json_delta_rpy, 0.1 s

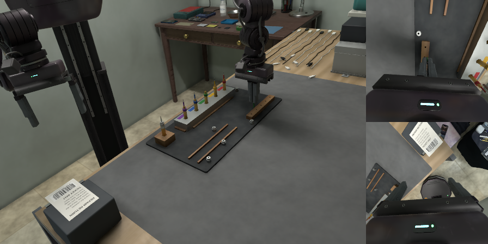R 461 -52 220, 16 7 -99, -16 -98 -10, 110. L 390 520 62, 0 0 -100, -86 -51 0, 2. Base. Camera 1133 92 539, -82 20 -54, 31 94 -13

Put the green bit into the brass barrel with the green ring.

{"right": {"position": {"x": -0.5, "y": -0.3, "z": 0.2}}, "left": {"position": {"x": -9.9, "y": -13.1, "z": 9.2}, "grip": 0.00}}
